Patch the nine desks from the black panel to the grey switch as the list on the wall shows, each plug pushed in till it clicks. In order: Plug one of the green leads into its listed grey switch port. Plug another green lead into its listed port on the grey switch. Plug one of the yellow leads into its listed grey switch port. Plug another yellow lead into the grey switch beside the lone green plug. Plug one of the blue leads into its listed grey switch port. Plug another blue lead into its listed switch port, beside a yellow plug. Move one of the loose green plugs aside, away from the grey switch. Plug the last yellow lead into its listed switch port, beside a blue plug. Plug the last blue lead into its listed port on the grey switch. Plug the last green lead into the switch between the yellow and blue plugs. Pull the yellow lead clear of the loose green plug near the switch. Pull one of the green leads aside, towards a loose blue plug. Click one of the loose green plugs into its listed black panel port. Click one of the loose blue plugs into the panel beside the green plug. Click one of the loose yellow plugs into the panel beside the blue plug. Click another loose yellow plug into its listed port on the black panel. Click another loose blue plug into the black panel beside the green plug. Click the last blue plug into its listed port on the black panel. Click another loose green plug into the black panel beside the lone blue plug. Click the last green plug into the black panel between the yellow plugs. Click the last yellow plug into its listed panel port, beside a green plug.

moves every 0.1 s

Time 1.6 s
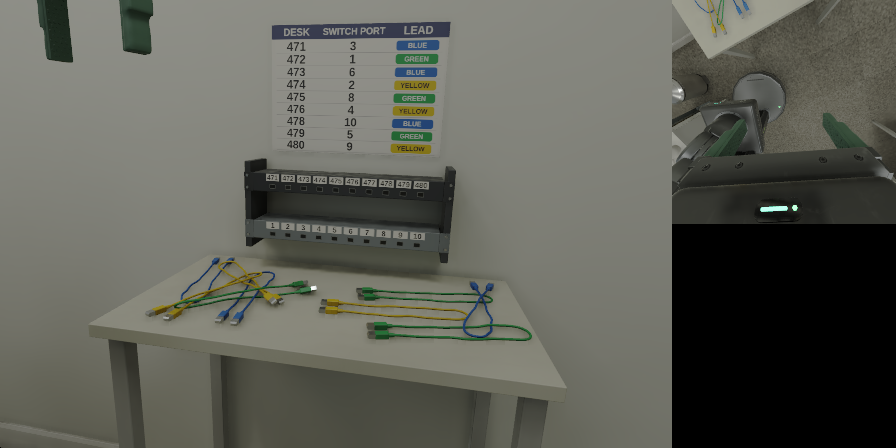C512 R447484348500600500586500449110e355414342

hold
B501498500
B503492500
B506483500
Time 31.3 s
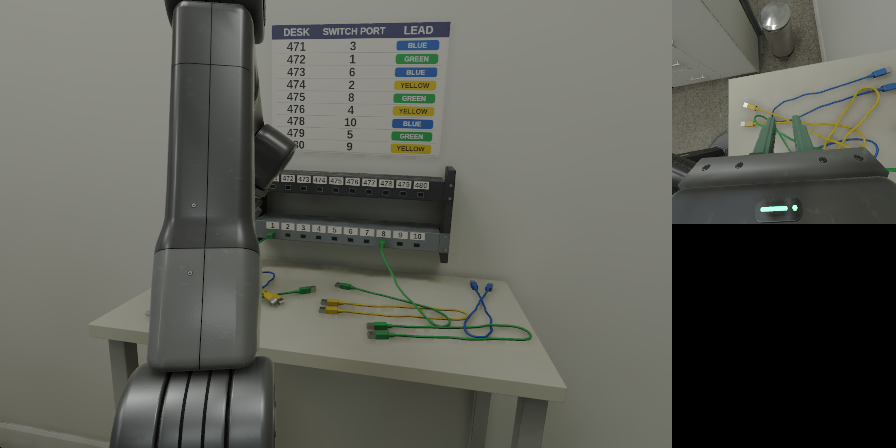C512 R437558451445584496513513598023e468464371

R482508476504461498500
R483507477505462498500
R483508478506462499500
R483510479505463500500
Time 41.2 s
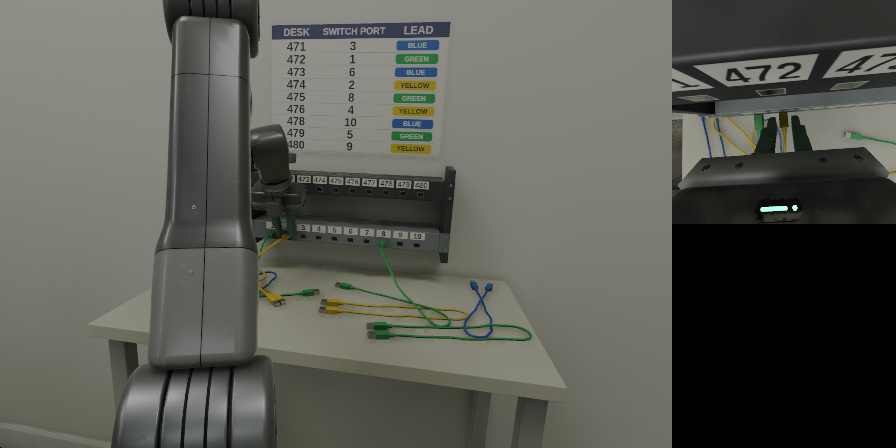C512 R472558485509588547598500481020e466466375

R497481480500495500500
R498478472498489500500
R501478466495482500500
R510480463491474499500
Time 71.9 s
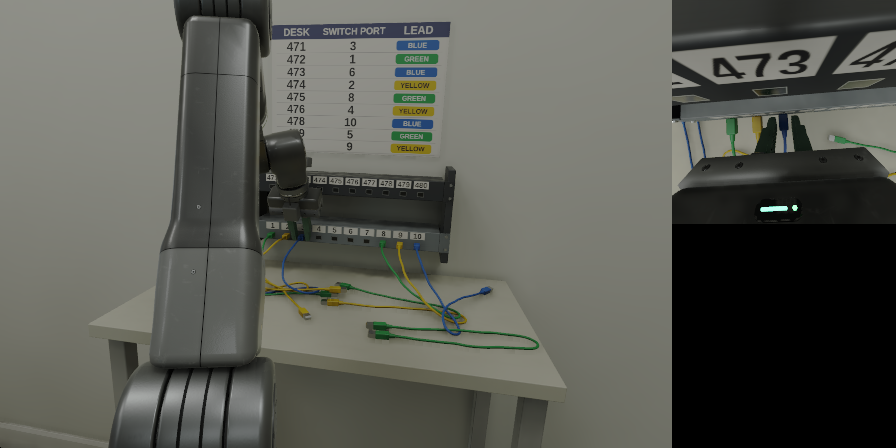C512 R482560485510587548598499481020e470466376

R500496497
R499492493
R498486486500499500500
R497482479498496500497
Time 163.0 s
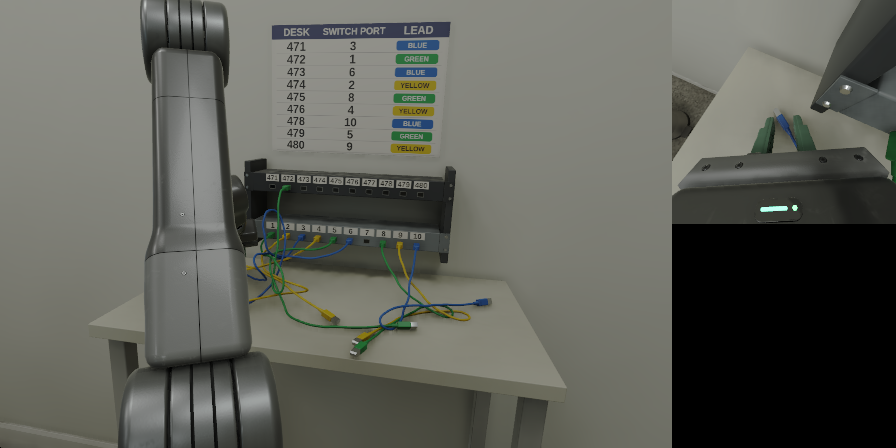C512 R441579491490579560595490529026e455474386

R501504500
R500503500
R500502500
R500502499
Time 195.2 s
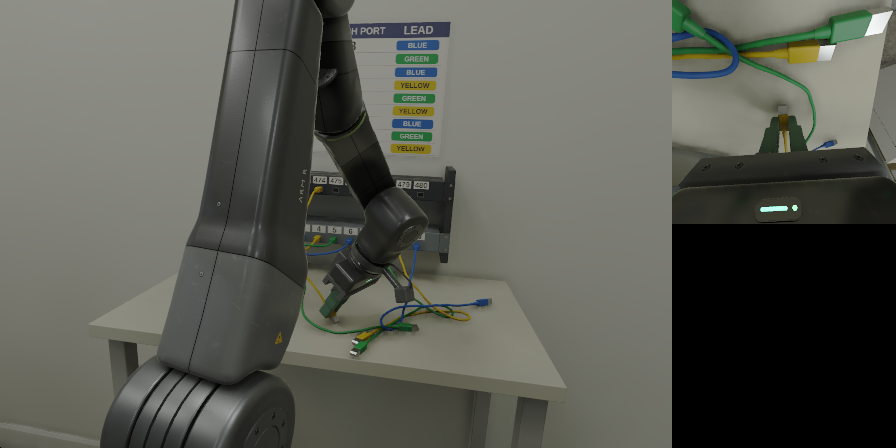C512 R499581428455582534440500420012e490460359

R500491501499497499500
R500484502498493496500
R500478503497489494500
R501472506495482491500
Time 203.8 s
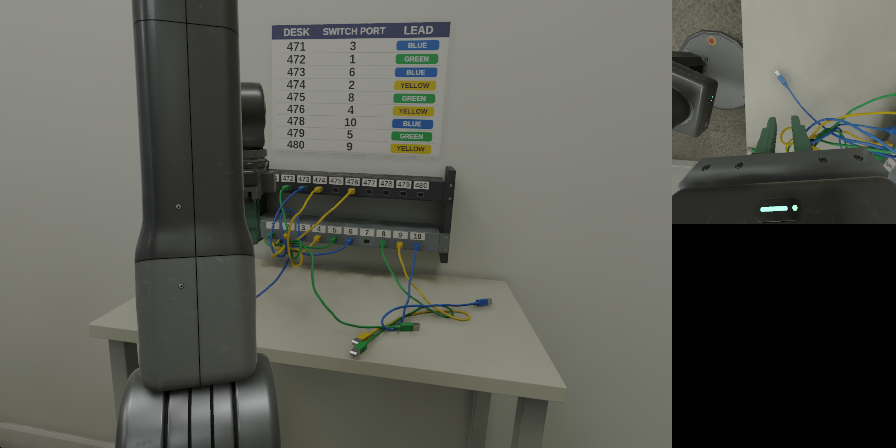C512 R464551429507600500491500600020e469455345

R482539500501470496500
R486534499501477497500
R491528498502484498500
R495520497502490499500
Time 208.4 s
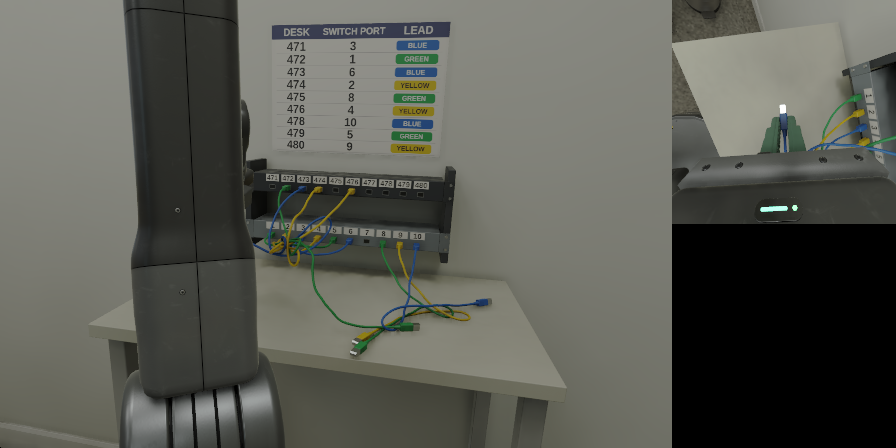C512 R449549442488589544540463584010e471454336

R501490512512515495500
R502491512512515494500
R502492512512514494500
R503492512511514493500
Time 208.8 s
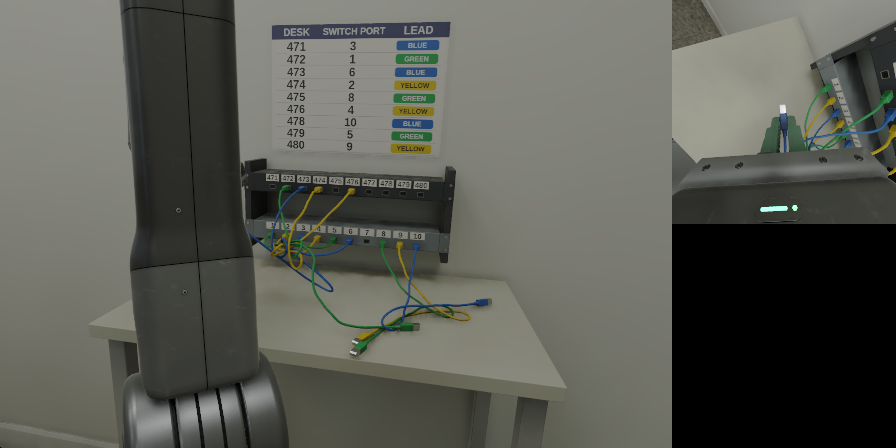C512 R450545448507580560553446566010e470454336

R503491512511515492500
R503490512511515492500
R503489512511516491500
R505487515512522486500
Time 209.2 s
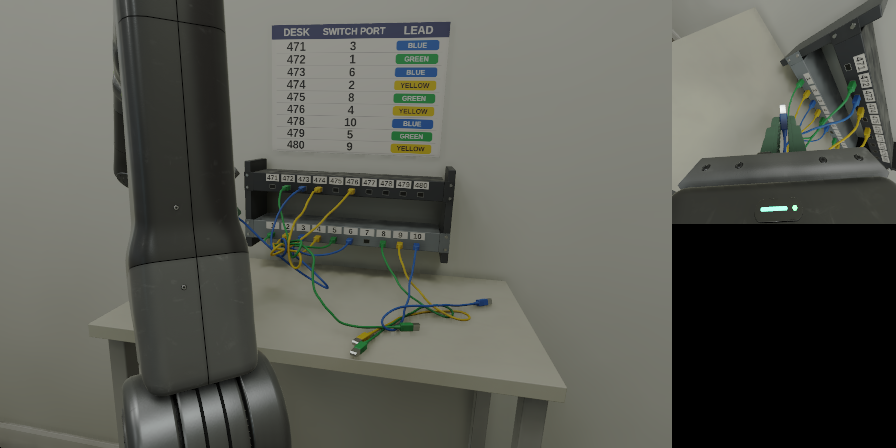C512 R451541453532567567557430543010e465455343

R506484518514528480500
R508482521513529476500
R511481522510529473500
R514483525506527472500
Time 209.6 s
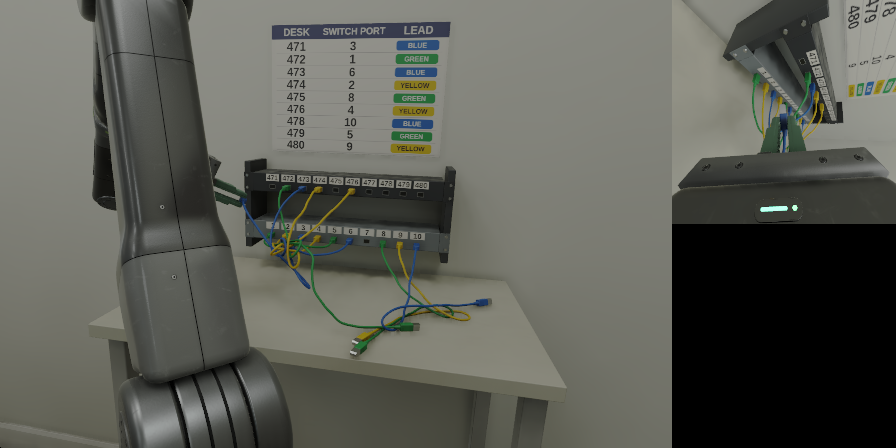C512 R454534462576536554539408507010e449464364

R516486528503524472500
R517491529500520476500
R515496529498515481500
R511500527498508488500
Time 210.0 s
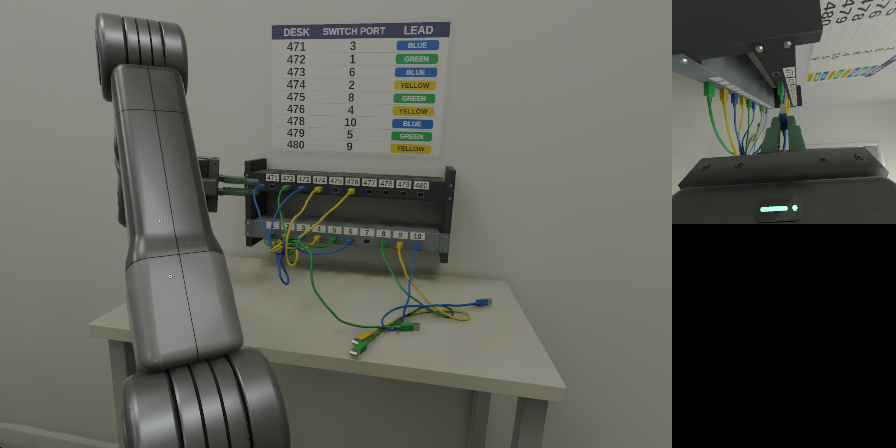C512 R460530475596505528505400499010e440481389

R508503522499503495500
R505503515500501498500
R503503509
R501501504
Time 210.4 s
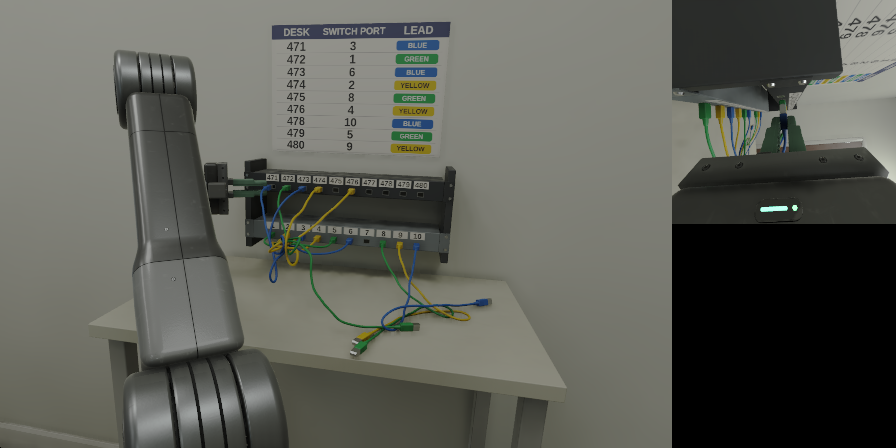C512 R462531483597500524500400500010e440488396

R501499500
hold
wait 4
R500499498
hold
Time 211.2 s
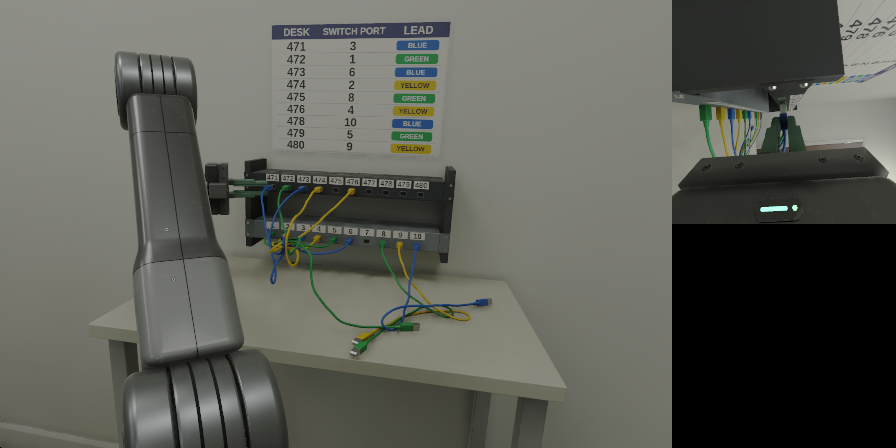C512 R462531483597500525500400500010e440488396

hold
hold
R500499500500502500500
R500499501500505500500
R501500502500506500500
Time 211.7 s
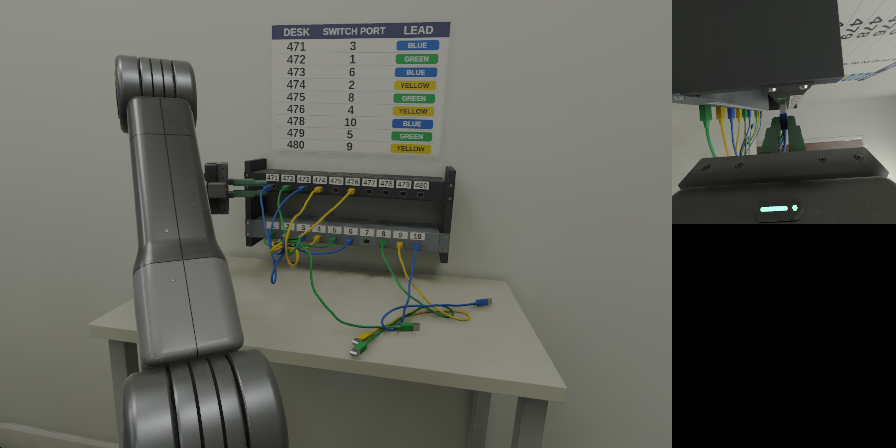C512 R462531483598500521500400500010e439490398

R501500503500505500500
R501500504
R502499504
R502499504
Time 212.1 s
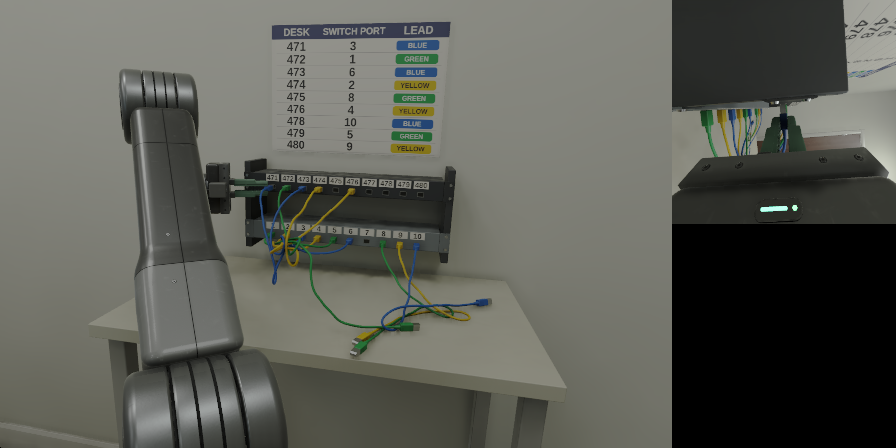C512 R463532485599500517500400500010e439493401

R501499504
R501499504
R502499505
R502499506
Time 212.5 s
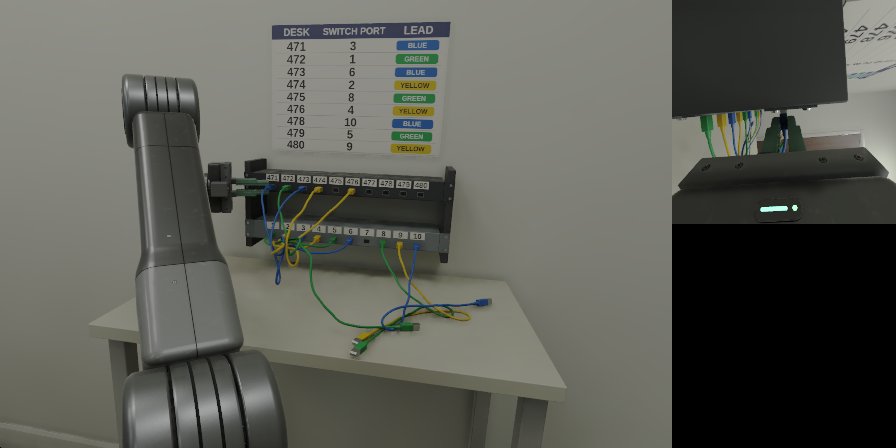C512 R463532487599500516500400500010e439494402

R502499506
R502499507
R502499508
R502499509
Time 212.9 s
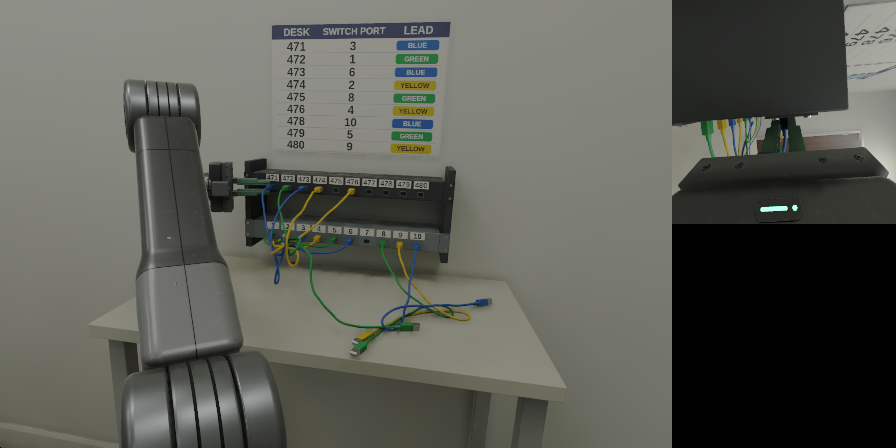C512 R463531488599500515500400500010e439496404

R503499509
hold
hold
R502499505
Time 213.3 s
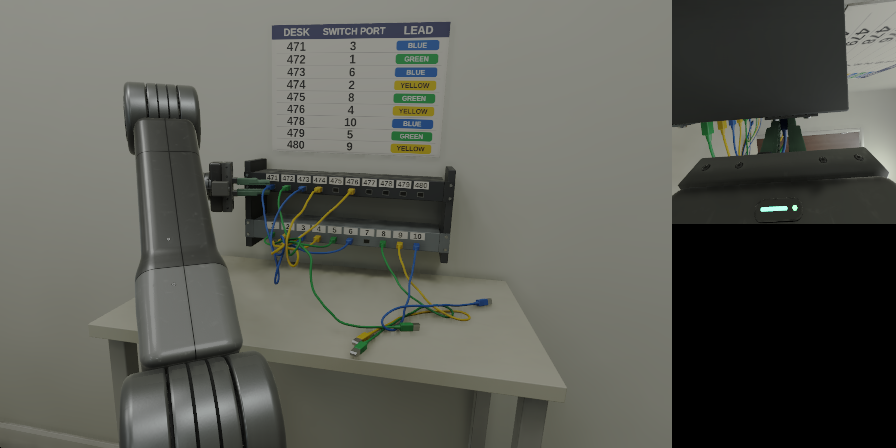C512 R463531488599500514500400500010e439497404

R501499501501497500510
R501499500
R501499500
hold
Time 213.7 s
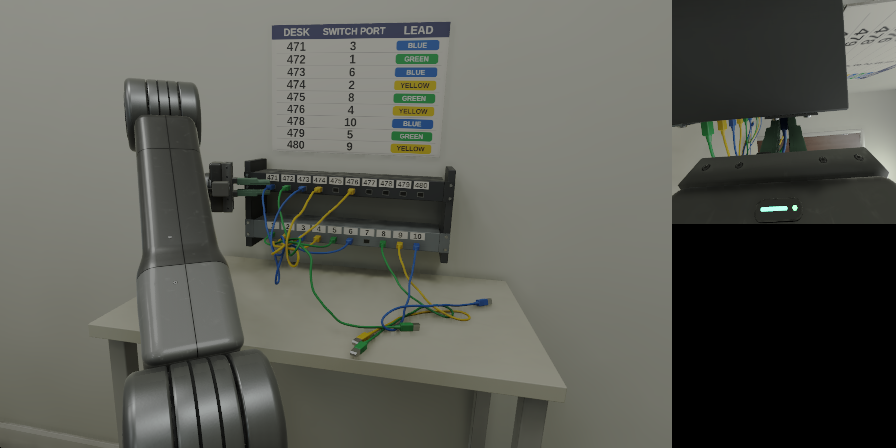C512 R463532488599500516500400500020e439495403

hold
hold
hold
hold
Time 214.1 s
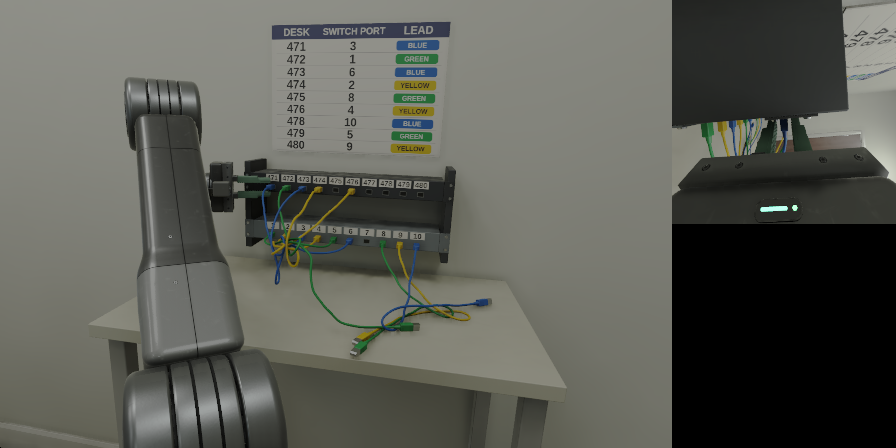C512 R463532489599500517500400500020e439495403

R498499496
R494499493
R489499488500500501500
R486497483500500503500
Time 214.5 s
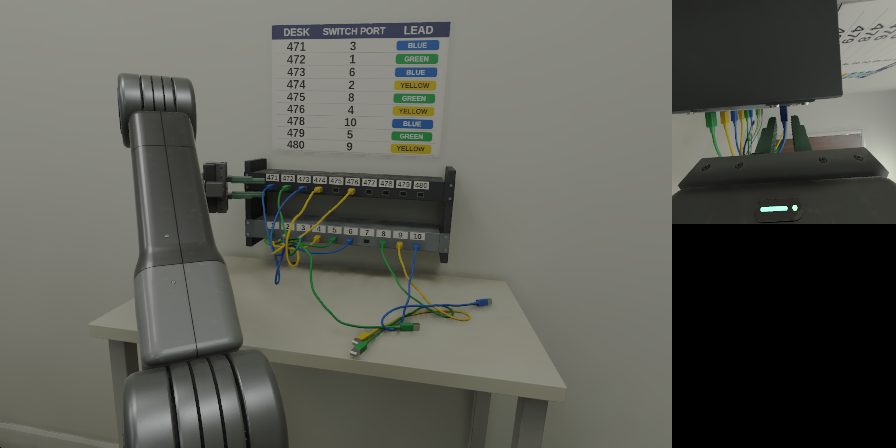C512 R460532485599501517501400500020e438494401

R484492478502500509500
R485486473503501516500
R492481469505502525500
R500478467506503532500
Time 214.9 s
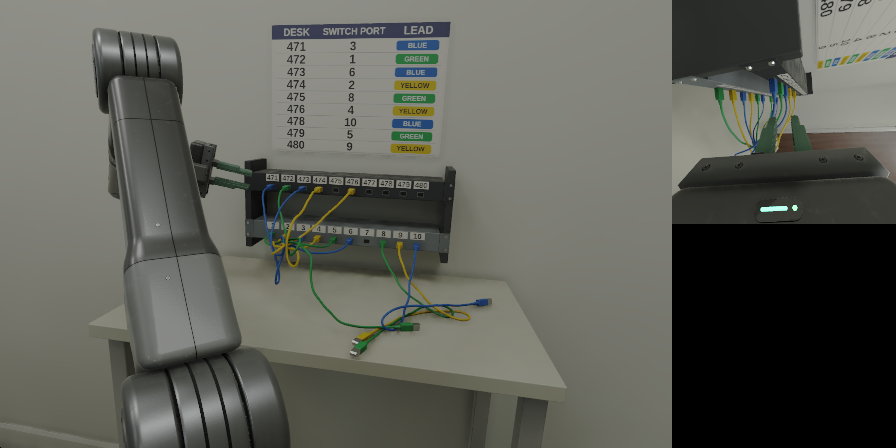C512 R455525473594529516530405493020e437483389

R514481467507504535500
R528488469508505535500
R542494470508507534500
R551499471508508532500
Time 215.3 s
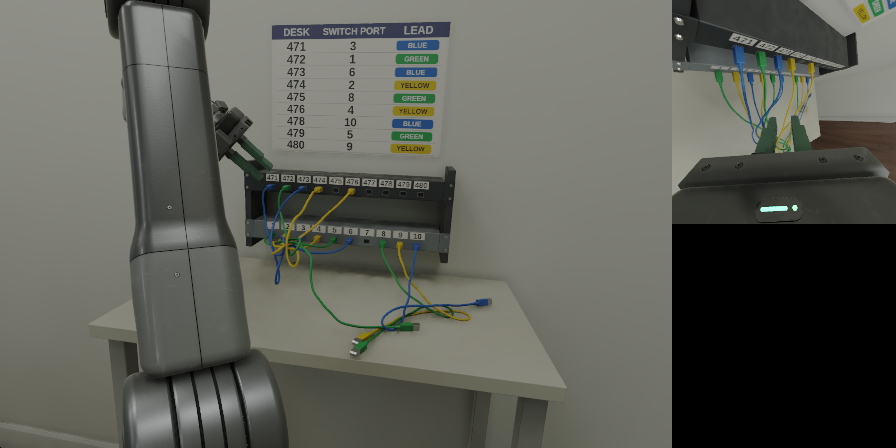C512 R469521460569570515572434478020e453465368

R556502474509509530500
R558504477510509527500
R560507481510510522500
R561510484509512517500
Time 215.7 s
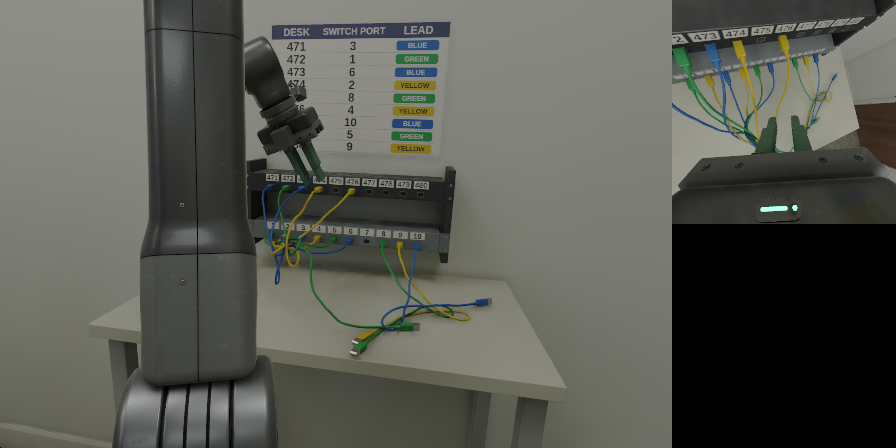C512 R495524450541589520586469459020e470456350

R563513488509513513500
R564516490509513510500
R564517491508514509500
R564517492508514508500
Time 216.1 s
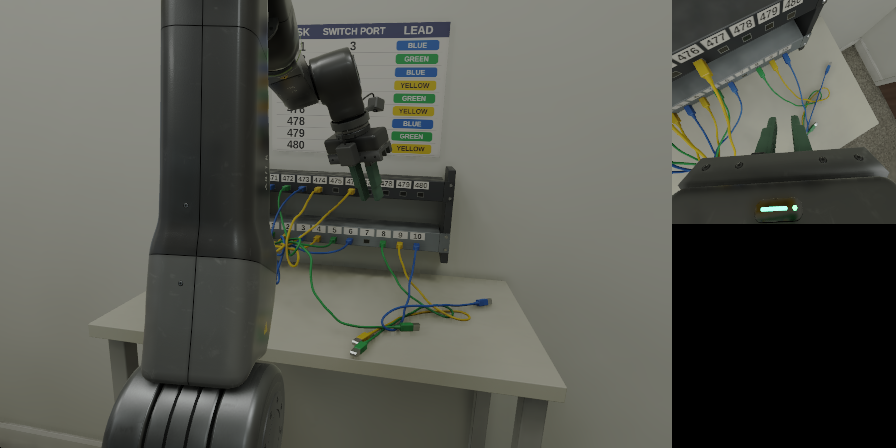C512 R523531446531592525578490439020e477455346

R562521494508513505500
R558525496507513503500
R553530501506513500500
R549535504504512498500
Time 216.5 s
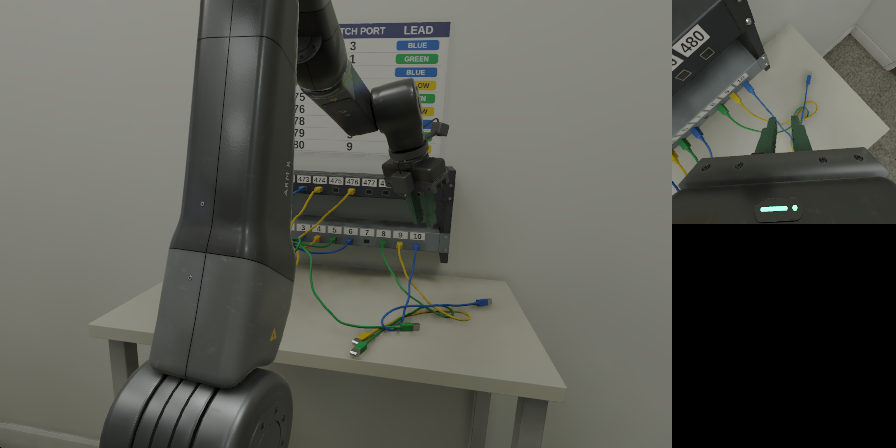C512 R548543445532590528565501424020e484457352

R546538506503511497500
R544540507502511496500
R540540506501510496500
R536539504501509497500
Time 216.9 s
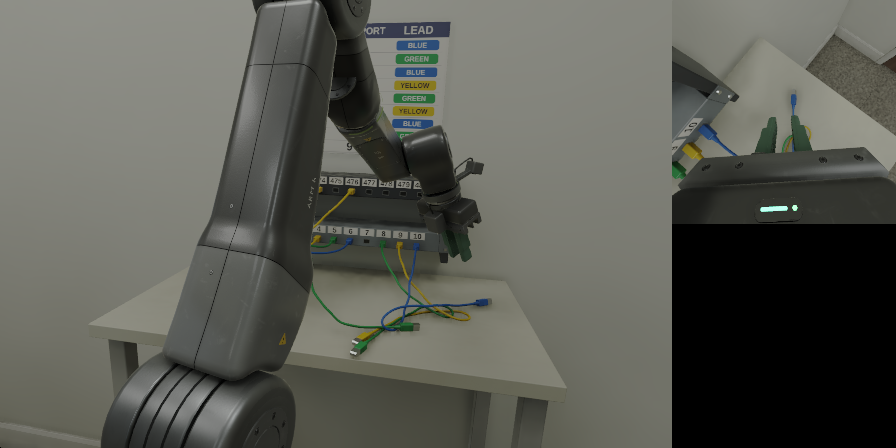C512 R567560447540588525552501414020e494463366

R529534501501507497500
R521528500501504498500
R513519499500502499500
R507512499500502499500
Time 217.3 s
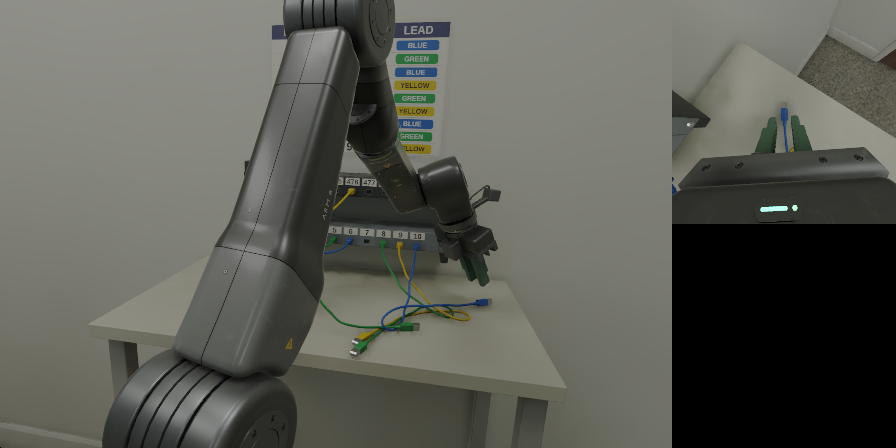C512 R575571447543587523546500411020e501469374

hold
hold
R500499500
hold
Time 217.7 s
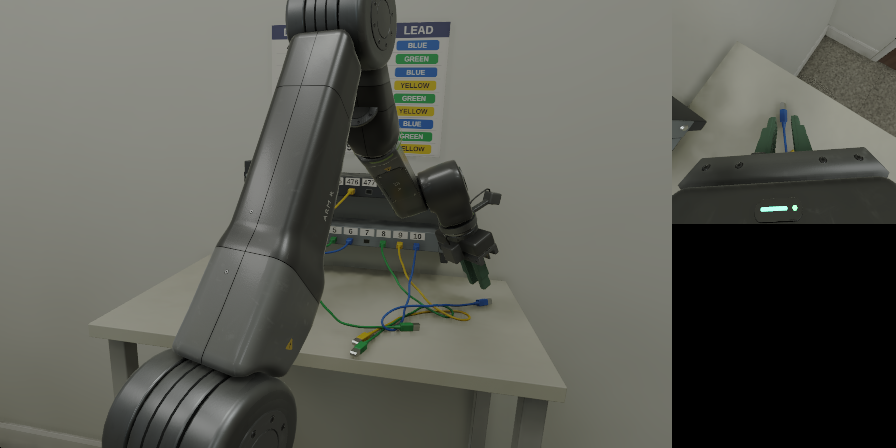C512 R576572447544587523545500411020e502469375

hold
R499499499
hold
R498499499
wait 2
